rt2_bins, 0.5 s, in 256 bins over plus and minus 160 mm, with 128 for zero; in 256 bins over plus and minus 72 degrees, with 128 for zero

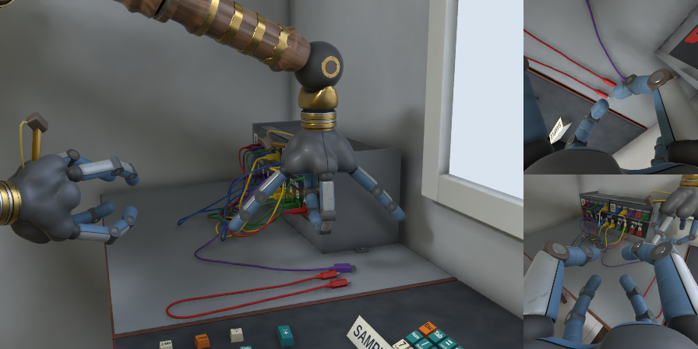R 448 10 980, 54 83 -17, 53 -49 -70, 54, tips 0 -37 179, 37 0 179, 0 37 179, -38 0 179. L 776 96 887, 0 0 -100, -17 99 0, 16, tips 0 18 163, 146 0 157, 0 -18 163, -146 0 157. Base. Camera 727 -830 1209, -5 97 -23, 100 5 -3

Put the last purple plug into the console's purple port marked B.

0 128 128 128 128 128 128 184 128 128 128 128 128 128 128 128 128 128 128 128 118 139 81 128 128 107 234 128 128 128 128 128 128 128 128 128 128 128 128 128 128 128
